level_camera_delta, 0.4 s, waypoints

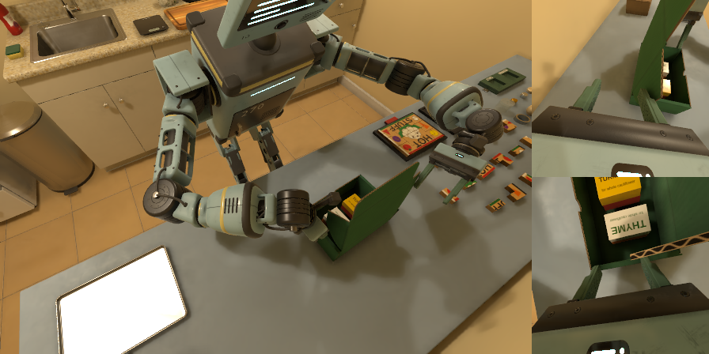R 126 638 282, 37 90 24, 55 -1 -83, 69. L 434 556 335, -59 53 -61, -62 18 76, 66. Base. Camera 1584, -1 82 57, 100 2 0

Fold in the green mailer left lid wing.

R498516501500500502502 L450510510518512513501 B500500500
